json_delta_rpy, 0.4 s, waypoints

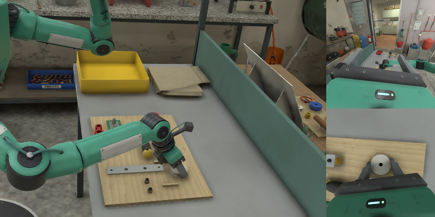R 797 -61 866, 43 30 -86, 58 -82 0, 56. L 521 143 1378, 68 -73 -7, -73 -65 -22, 110. Camera 788 -1147 1665, -5 88 -48, 99 12 11

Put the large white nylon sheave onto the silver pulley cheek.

{"right": {"position": {"x": -1.7, "y": 1.7, "z": 25.8}, "rotation": {"roll": 0.4, "pitch": 0.0, "yaw": 1.0}, "grip": 0.42}, "left": {"position": {"x": 0.2, "y": 0.1, "z": -0.1}, "rotation": {"roll": 0.0, "pitch": -0.1, "yaw": 0.0}}}
